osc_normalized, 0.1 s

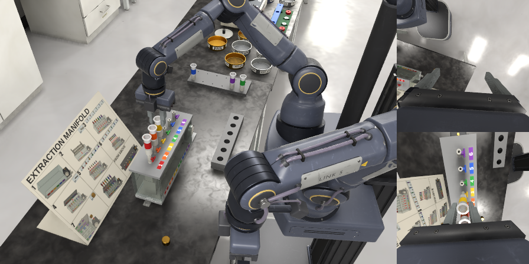R 530 -60 271, 0 0 -100, -97 26 0, 27. L 281 450 432, 0 0 -100, 0 100 0, 110. Base. Camera 334 807 1115, 5 -70 -71, -100 -8 0

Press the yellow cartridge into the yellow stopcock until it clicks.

[0.000, 0.000, 0.000, 0.000, 0.000, 0.000, 0.33, -0.002, 0.000, 0.000, 0.000, 0.000, 0.000, -1.00, 0.000, 0.000, 0.000]
